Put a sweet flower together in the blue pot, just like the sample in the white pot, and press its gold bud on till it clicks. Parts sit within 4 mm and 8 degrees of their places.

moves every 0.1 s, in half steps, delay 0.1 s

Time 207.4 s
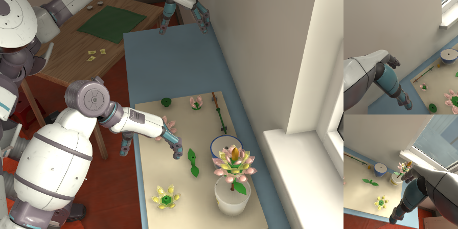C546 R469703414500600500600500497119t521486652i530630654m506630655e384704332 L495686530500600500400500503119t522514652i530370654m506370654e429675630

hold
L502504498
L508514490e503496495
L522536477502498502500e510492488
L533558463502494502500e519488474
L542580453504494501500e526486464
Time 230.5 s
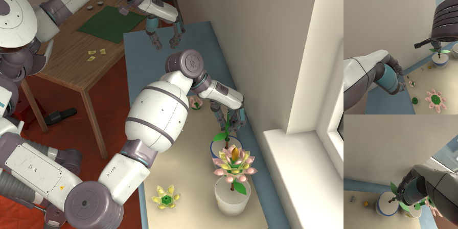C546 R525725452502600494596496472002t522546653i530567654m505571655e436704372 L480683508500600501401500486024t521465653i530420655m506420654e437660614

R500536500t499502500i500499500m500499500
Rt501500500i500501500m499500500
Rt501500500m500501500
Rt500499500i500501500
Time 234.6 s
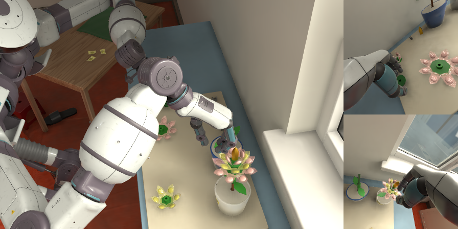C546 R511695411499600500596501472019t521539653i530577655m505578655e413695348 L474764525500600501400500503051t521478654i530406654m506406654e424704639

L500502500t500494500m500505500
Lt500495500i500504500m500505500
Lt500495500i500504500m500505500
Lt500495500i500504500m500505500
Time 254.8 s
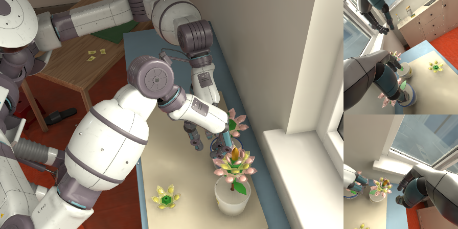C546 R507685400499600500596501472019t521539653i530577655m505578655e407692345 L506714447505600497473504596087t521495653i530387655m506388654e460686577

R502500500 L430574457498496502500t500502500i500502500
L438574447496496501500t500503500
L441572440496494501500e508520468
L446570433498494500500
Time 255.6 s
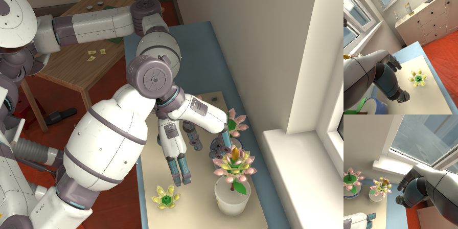C546 R506685400499600500596501472019t521539653i530577655m505578655e407692345 L481742424503600495466506594085t521495653i530389654m506389654e462698566

L479570467e502532471
L491544485e500522490
L497518496e500512498
Le499502504
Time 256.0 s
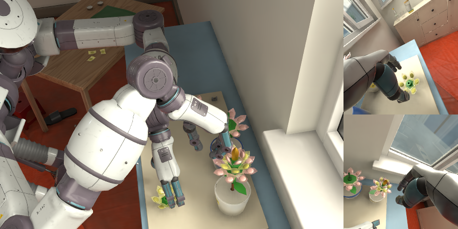C546 R506685400499600500596501472019t521539653i530577655m505578655e407692345 L477756416503600494464506593085t521495653i530389654m506389654e463704559

hold
hold
L502518500
L502534500498500500500
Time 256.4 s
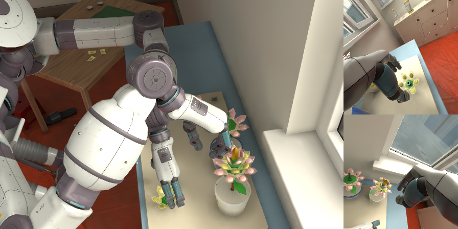C546 R506685400499600500596501472019t521539653i530577655m505578655e407692345 L477756416503600494464507593085t521495653i530389654m506389654e463705559

L500546500
L500542502
L500528500e500510500
hold
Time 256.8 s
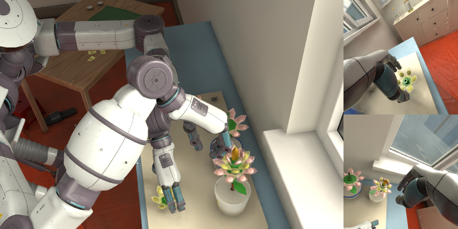C546 R506685400499600500596501472019t521539653i530577655m505578655e407692345 L477763416503600493464508593085t521495653i530389654m506389654e463710559

hold
Lt500498500i500502500m500502500
Lt500495500i500505500m500505500
Li500505500m500505500
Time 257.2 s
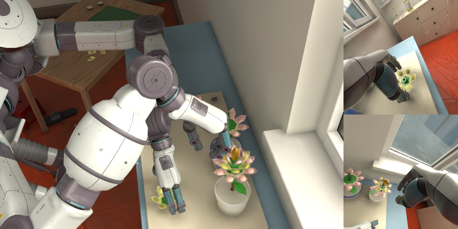C546 R506685400499600500596501472019t521539653i530577655m505578655e407692345 L477765416503600493464508593084t521494653i530390654m506389654e463710559

Lt500495500i500505500m500505500
Lt500496500i500505500m500505500
Lt500496500i500505500m500505500
Lt500501500i501500500m500505500
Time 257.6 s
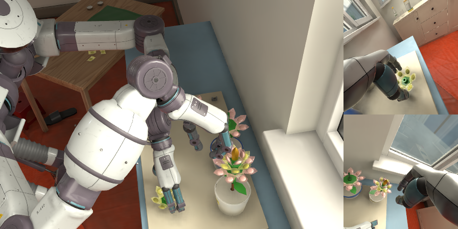C546 R506685400499600500596501472019t521539653i530577655m505578655e407692345 L477765416503600493464508593073t522489653i529396654m506396654e463710559

Li500499500m500505500
Lm500505500
Lm500505500
Lt500497500i500502500m500499500
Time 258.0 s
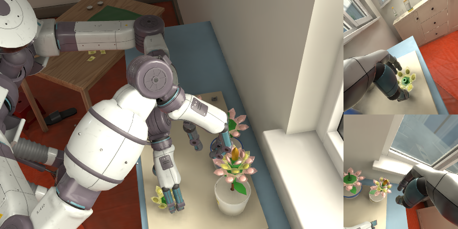C546 R506685400499600500596501472019t521539653i530577655m505578655e407692345 L477765416503600493464508593071t521490653i530395654m506402654e463710559

Lt500493500i500504500m500499500
Lt500492500i500504500
Li500505500m500502500
hold
Li500506500m500502500
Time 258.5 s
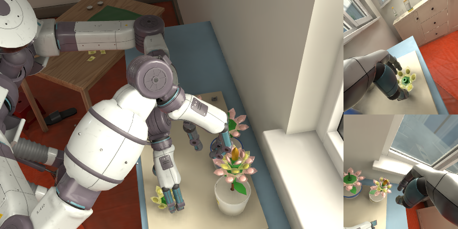C546 R506685400499600500596501472019t521539653i530577655m505578655e407692345 L477765416503600493464508593068t521488653i530396655m506403654e463710559

Lt501494500
hold
L502476502
L507430505
L516394511500498500500e502438508
L529384521502496500500e500432512
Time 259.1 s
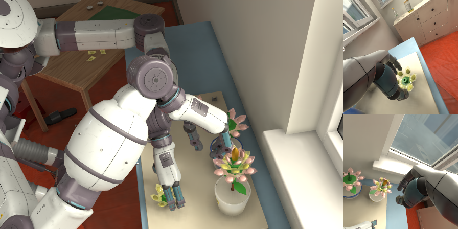C546 R507685400499600500596501472019t521539653i530577655m505578655e407692345 L478759417503600493464508593068t521488653i530397655m506403655e463707560

L540390527502496500500e498434519
L547392529500496502500e497442515
L549392531500496502500e495444517
L547392531500496502500e495448513
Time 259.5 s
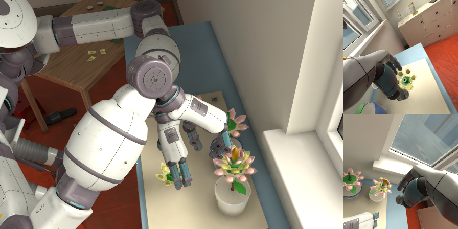C546 R506685400499600500596501472019t521539653i530577655m505578655e407692345 L484736422503600493462507592068t521488653i530397655m506403655e462694563

L547392529500496500500e494448509
L547392529502494500500e493450505
L551396533e493450504
L560404537502496500500e493458504
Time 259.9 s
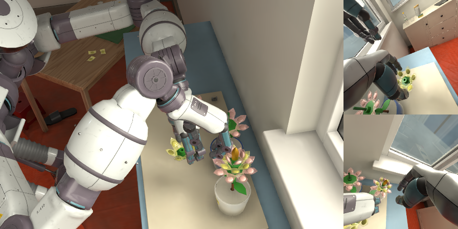C546 R506685400499600500596501472019t521539653i530577655m505578655e407692345 L494715428503600494459507591068t521488653i530397655m506403655e461684565

L570416545500496500500e493466507
L580432553500494500500e494472509
L591454559500494500500
L598476564502494500500
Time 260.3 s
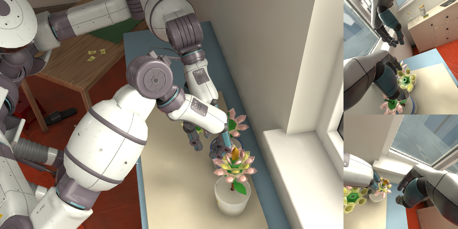C546 R506685400499600500596501472019t521539653i530577655m505578655e407692345 L507697437503600494456506590068t521488653i530397655m506403655e460677567

L592508561
L580528551500496500500
L554534534e501518514
L526520517e501506506
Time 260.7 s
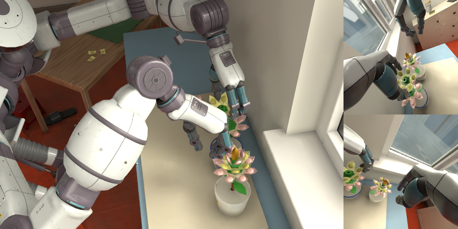C546 R506685400499600500596501472019t521539653i530577655m505578655e407692345 L525697449502600495454506589068t521488653i530397655m506403655e460679569

L505504503502498498500
L498496498
hold
hold
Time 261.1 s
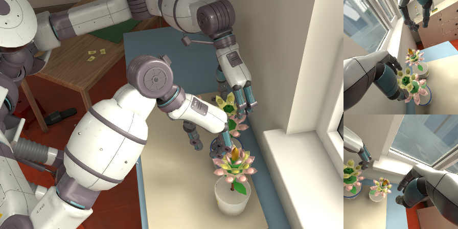C546 R506685400499600500596501472019t521539653i530577655m505578655e407692345 L528699451503600495453506588068t521488653i530397655m506403655e460680570

hold
L502500500
hold
L500500500
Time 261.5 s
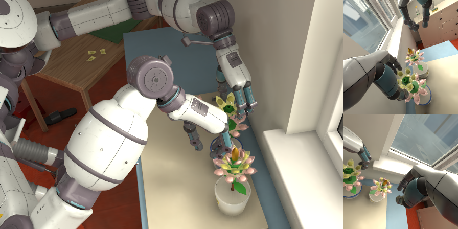C546 R506685400499600500596501472019t521539653i530577655m505578655e407692345 L528699451503600495453506588068t521488653i530397655m506403655e460680570

hold
hold
hold
L500506500
L502512500500500502500
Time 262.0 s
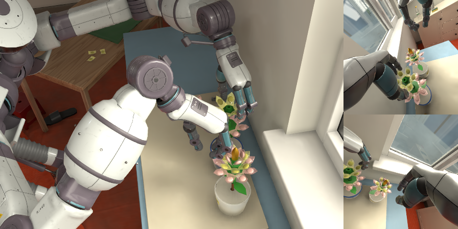C546 R506685400499600500596501472019t521539653i530577655m505578655e407692345 L528699451503600495453506588068t521488653i530397655m506403655e460680570

L502518500
L502516500
L500510500
hold
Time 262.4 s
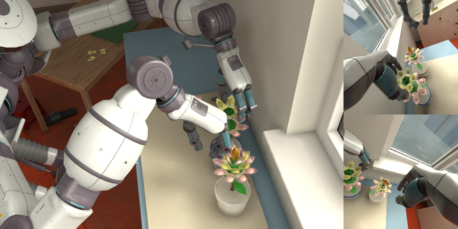C546 R506685400499600500596501472019t521539653i530577655m505578655e407692345 L529702451502600495453505588068t521488653i530397655m506403655e460682570

L498500500
hold
hold
hold
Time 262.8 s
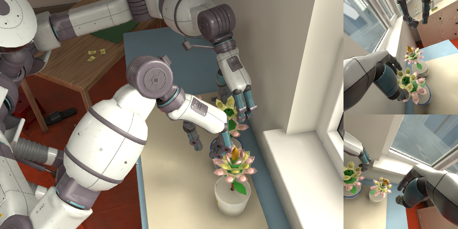C546 R506685400499600500596501472019t521539653i530577655m505578655e407692345 L529703451502600495452505588068t521488653i530397655m506403655e460682570

hold
hold
L498498500
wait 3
L500526500
L500548500
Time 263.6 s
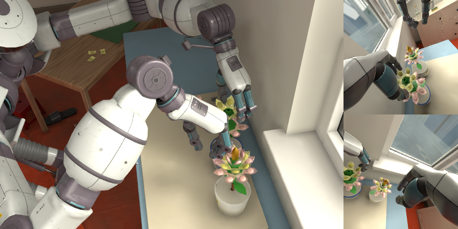C546 R506685400499600500596501472019t521539653i530577655m505578655e407692345 L528703451502600495452505588068t521488653i530397655m506403655e460682570

L502556500
L502540500t501495500i499504500e501514506
L500522500t500498500i500501500
Lt500501500i500499500m500499500
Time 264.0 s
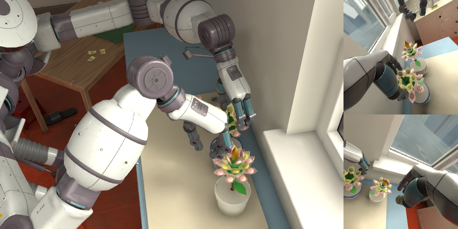C546 R507685400499600500596501472019t521539653i530577655m505578655e407692345 L529712451502600495452505588068t522488653i530396655m506403655e461687571

hold
Lt500501500i500499500m500498500
Lt500501500i500499500
Lt500503500i500497500m500497500
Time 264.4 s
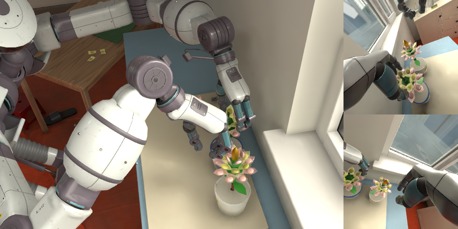C546 R506685400499600500596501472019t521539653i530577655m505578655e407692345 L528712451502600495452506588070t521489653i530395655m506402655e461687572

Lt500508500i500494500m500492500
Lt500506500m500489500
Lt500502500i500498500
Lt500499500
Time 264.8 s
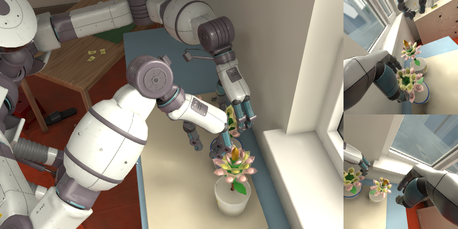C546 R506685400499600500596501472019t521539653i530577655m505578655e407692345 L528712451502600495452505588083t521496653i530390655m506394655e461687572

hold
hold
L500454500
L497414505t500499500i500502500m500502500
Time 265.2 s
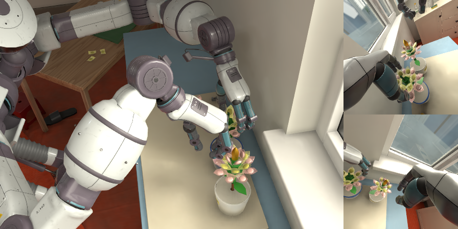C546 R506685400499600500596501472019t521539653i530577655m505578655e407692345 L529712451502600495453505588084t521495653i530390655m506390654e461687572

L488402531500504500500t500495500i500505500m500505500e491454514
L476436566502508500500t500492500i500508500m500509500e487472547
L470474596502512500500t500490500i500510500m500510500e483498579
L468508606502514502500t500490500i500505500m500505500e480518592
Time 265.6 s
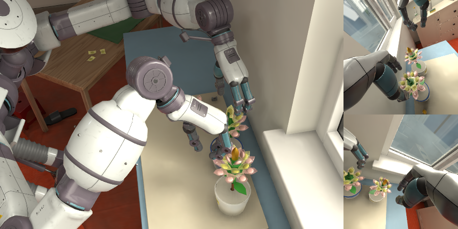C546 R506685399499600500596501472019t521539653i530577655m505578655e407692345 L526697456502600496455505589075t521490653i530395655m506395655e459680575

L466542605503516504500t500497500i500505500m500505500e478538594
L468558596503514504500t500498500i500504500m500504500e474544593
L469570588502514502500t500497500
L470578585502512502500m500501500
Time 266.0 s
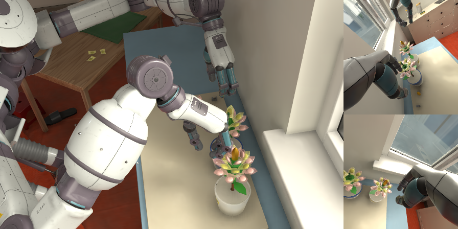C546 R507685400499600500596501472019t521539653i530577655m505578655e407692345 L519702477502600497464504593060t522483653i530402655m506403655e454686594

L471582581502512502500t500500499
L473584581503512504500t500499500i500501500e465550572
L473586579503514504500e463548569
L473584579503514504500e460546565
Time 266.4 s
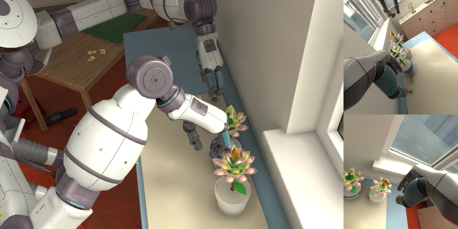C546 R506685400499600500596501472019t521539653i530577655m505578655e407692345 L513718493502600498472503596056t522481653i530404655m506404655e448697609

L473584579502514502500e458544564
L473584579502512502500
L473586577502512502500
L475584570502512502500
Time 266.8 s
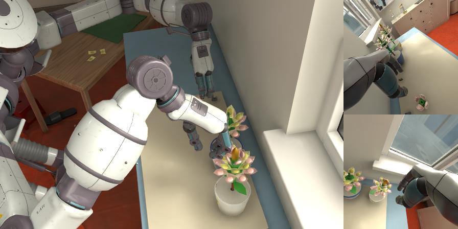C546 R506685400499600500596501472019t521539653i530577655m505578655e407692345 L508735509502600499481501598055t522480653i530404655m506404655e439706623

L480584555502510502500
L487578535e474530524
L495550515500502502500e488512511
L499518506e496502503
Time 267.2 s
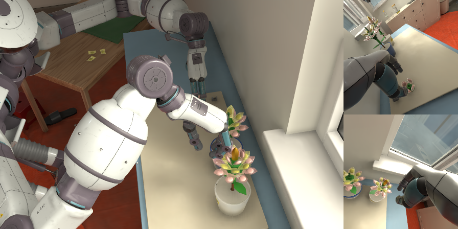C546 R506685400499600500596501472019t521539653i530577655m505578655e407692345 L503751520501600500487500599055t522480653i530405655m506404655e431714631

hold
hold
hold
L500514500
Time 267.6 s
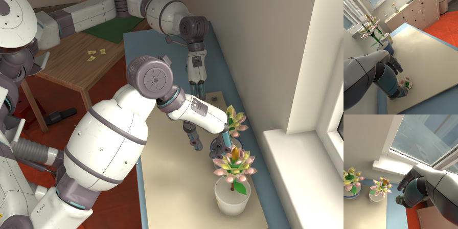C546 R506685400499600500596501472019t521539653i530577655m505578655e407692345 L503754521500600500488500599055t522480653i530405655m506404655e431714631

L500526498502498500500
L500534498
L500530498
L500530500
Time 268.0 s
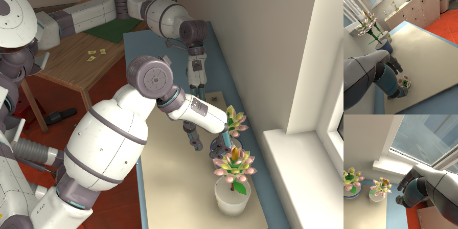C546 R506685400499600500596501472019t521539653i530577655m505578655e407692345 L503758521500600501487499599055t522480653i530405655m506404655e430716631

L500530502
L500520502
hold
hold
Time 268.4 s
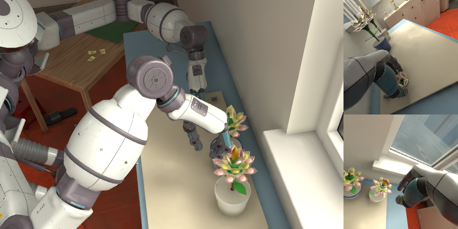C546 R506685400499600500596501472019t521539653i530577655m505578655e407692345 L503763521500600501487499599055t522480653i530405655m506404655e430719631

Lt500498500i500502500m500502500
Lt500495500i500505500m500505500
Li500505500m500505500
Lt500495500i500505500m500505500
Lt500496500i500505500m500505500
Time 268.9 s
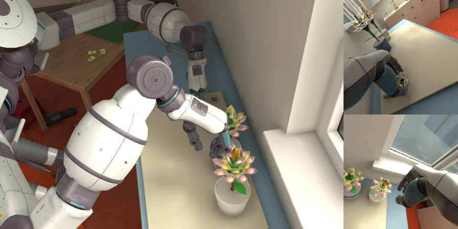C546 R506685400499600500596501472019t521539653i530577655m505578655e407692345 L503763521500600501487499599047t522476653i530409655m506408655e430719631

Lt500496500i500505500m500505500
Lt500499500i500501500m500501500
Lt500495499i500502499
Lt500492498i500504499m500501499
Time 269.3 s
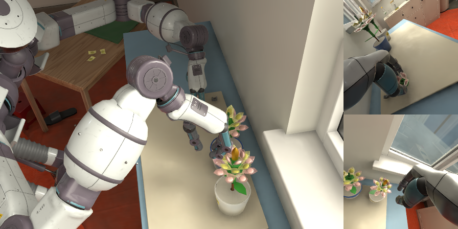C546 R506685400499600500596501472019t521539653i530577655m505578655e407692345 L503763521501600501487499599043t522475654i530412655m506412655e430719631

hold
Lt500492499i500505499m500503499
hold
hold
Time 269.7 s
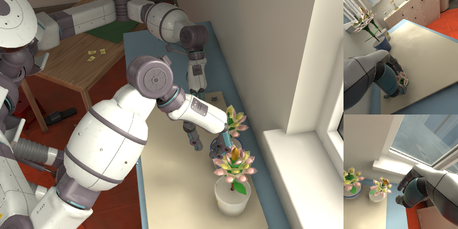C546 R506685400499600500596501472019t521539653i530577655m505578655e407692345 L503763521500600501487499599041t521473653i530412654m506411654e430719631

L503458493t501493499e507478496
L505418483500498500500e518460488
L512396459500494500500e531452473
L516412438500490500500e542460457
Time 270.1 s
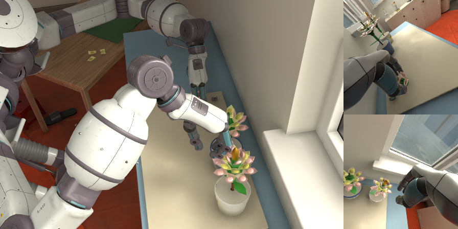C546 R506685400499600500596501472019t521539653i530577655m505578655e407692345 L504753519501600500486500599041t522473653i530412654m506412654e431715630

L524420424500488500500e548460445
L525424422502488500500e547458442
L524424424502488500500e547456438
L521422422500488500500e542456436
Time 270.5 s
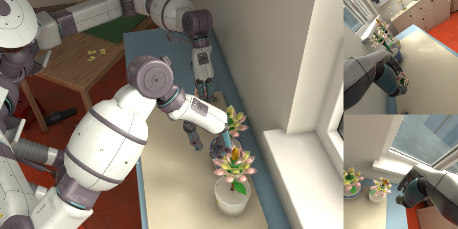C546 R506685400499600500596501472019t521539653i530577655m505578655e407692345 L509737504500600501478499598041t522473653i530412654m506412654e440707620

L523422422500488500500e542454433
L523422422500490498500e539450429
L523426422502490498500e535452430
L525422422502488498500e532444424
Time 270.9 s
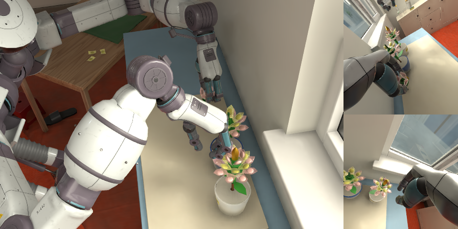C546 R506685400499600500596501472019t521539653i530577655m505578655e407692345 L513721489500600502470498596041t522473653i530412654m506412654e449697607

L523424422500488498500e531448420
L523422422500490498500e524446424
L523428422500490498500e524448416
L526428417502490498500e519446411
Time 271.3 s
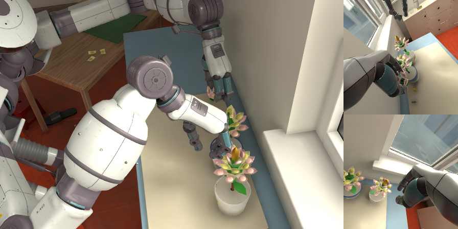C546 R506685400499600500596501472019t521539653i530577655m505578655e407692345 L518706473500600502463498593041t522473653i530412654m506412654e455687591

Re498498498 L526436413502488498500e516448407
L525452411500486498500e514456405
L523490422500488498500e511480422
L518522439500492498500e508496447
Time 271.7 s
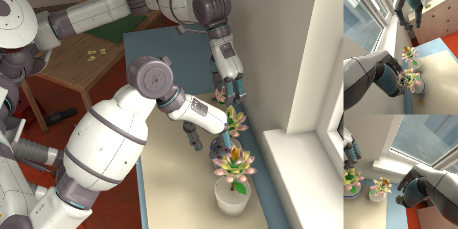C546 R506685400499600500596501472019t521539653i530577655m505578655e407692345 L523694456499600503455497589041t522473653i530412654m506412654e459677572

L512532469e505512476
L506518491e503506493
Le500502502
hold
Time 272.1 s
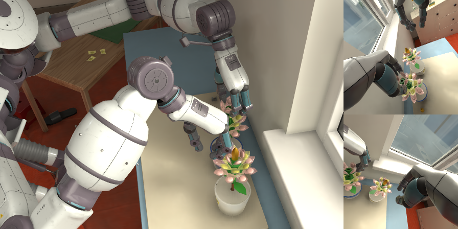C546 R507685400499600500596501472019t521539653i530577655m505578655e407692345 L526698450500600503453497588041t522473653i530412654m506412654e460677565

hold
hold
L502502500500498500500
L502502502
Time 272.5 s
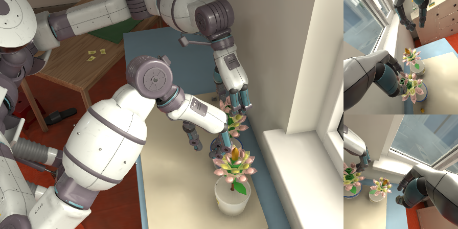C546 R506685400499600500596501472019t521539653i530577655m505578655e407691344 L525698450500600503453498588041t522473653i530412654m506412654e460677565

L500506502502500502500
L500512500
L500516498504500501500
L502518500
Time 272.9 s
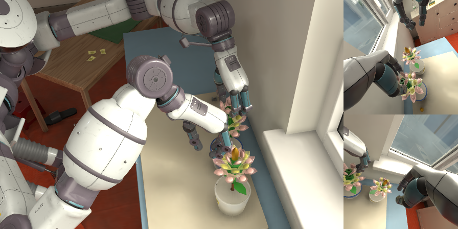C546 R506685400499600500596501472019t521539653i530577655m505578655e407691344 L525700450499600504453496588041t522473653i530412654m506412654e460677565

L500510500
hold
hold
hold
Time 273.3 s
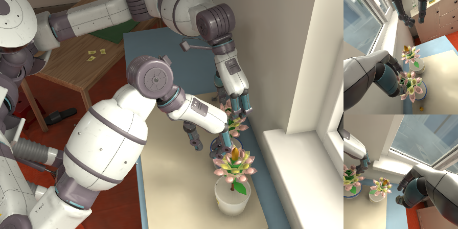C546 R506685400499600500596501472019t521539653i530577655m505578655e407691344 L526702450499600505453495588041t522473653i530412654m506412654e460678564

hold
L500512500
L500522498
L500530498
L500526498t501494499i500504499
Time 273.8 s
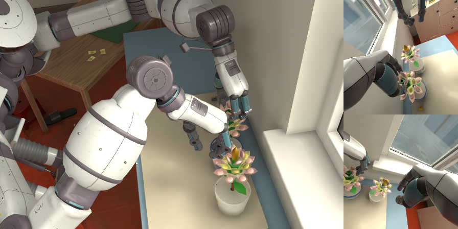C546 R506685400499600500596501472019t521539653i530577655m505578655e407691344 L525704450499600505453495588041t522473653i530412654m506412654e461679565

L498518500t500498500i500501500m500501500
Lt500501500i500499500m500499500
hold
L500500500t500501500i500499500m500499500
